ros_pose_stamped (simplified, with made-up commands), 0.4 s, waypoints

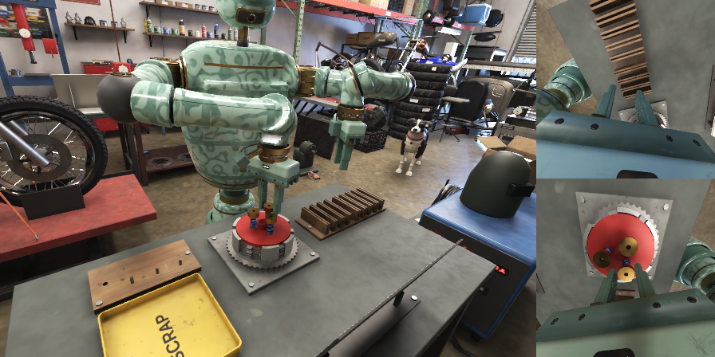R 468 -61 975, 1 0 -100, -87 -49 -1, 31. L 416 171 1041, -1 1 -100, 95 -31 -1, 34. Base. Camera 951 -299 1304, -81 39 -43, 40 91 6
right_pose: {position: {x: 0.4683, y: -0.0609, z: 0.9755}, orientation: {x: -0.863, y: 0.506, z: -0.005, w: 0.004}}
right_gripper: {position: 0.0313}
left_pose: {position: {x: 0.4160, y: 0.1710, z: 1.0408}, orientation: {x: -0.808, y: -0.589, z: 0.003, w: 0.006}}
left_gripper: {position: 0.0341}
base: {forward: 0.0000, left: 0.0000, turn_left: 0.000}

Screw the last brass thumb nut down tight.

right_pose: {position: {x: 0.4679, y: -0.0610, z: 0.9752}, orientation: {x: -0.996, y: 0.086, z: -0.006, w: 0.002}}
left_pose: {position: {x: 0.4162, y: 0.1710, z: 1.0407}, orientation: {x: -0.808, y: -0.589, z: 0.003, w: 0.006}}
base: {forward: 0.0001, left: 0.0001, turn_left: 0.000}
